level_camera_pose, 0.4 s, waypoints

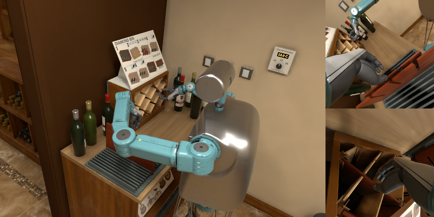R 74 842 1598, -80 0 59, -41 71 -57, 17, tips 15 31 124, 21 63 125, 4 64 125. L -80 816 1107, -9 99 -13, -53 -16 -83, 18, tips 15 -31 125, 21 -63 125, 4 -64 125. Base. Camera 1053, 5 52 85, 100 -10 0
R519711649420500559459571443017t500500500i500500500m500500500 L480704527491599487447484417018t500500500i500500500m500500500 B500500500

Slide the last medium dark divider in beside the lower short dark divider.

R519711649420500559459571443018m500499500 L481722529490599487448484416018m500499500
